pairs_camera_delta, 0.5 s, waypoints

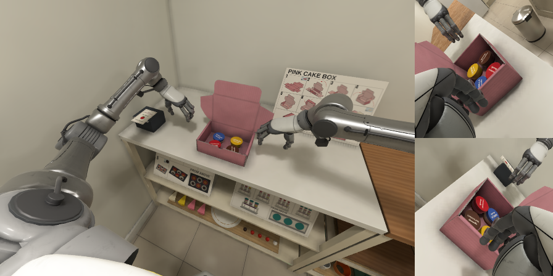R 257 23 634, 9 58 81, -91 -28 30, 77, tips 11 4 134, 25 97 136, 7 97 136, -11 98 131. L -130 -105 768, 8 58 81, -92 -28 29, 76, tips 11 -5 134, 25 -97 136, 7 -97 136, -11 -98 131. Base. Head 25 43. Camera 1433, 0 -73 -69

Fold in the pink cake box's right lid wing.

R: position x=+40 y=+1 z=-5 rotation rx=-0.4 ry=+0.2 rz=+0.0 grip=+1 thumb thumb_x=+0 thumb_y=+0 thumb_z=+0 index index_x=+0 index_y=+0 index_z=+0 middle middle_x=+0 middle_y=+0 middle_z=+0 ring ring_x=+0 ring_y=+0 ring_z=+0 | L: position x=+0 y=+0 z=+0 rotation rx=+0.0 ry=-0.1 rz=+0.0 grip=+1 thumb thumb_x=+0 thumb_y=+0 thumb_z=+0 index index_x=+0 index_y=+0 index_z=+0 middle middle_x=+0 middle_y=+0 middle_z=+0 ring ring_x=+0 ring_y=+0 ring_z=+0 | base forward=+0 left=+0 turn_left=+0.0 | head pan=-0.1 tilt=+0.0
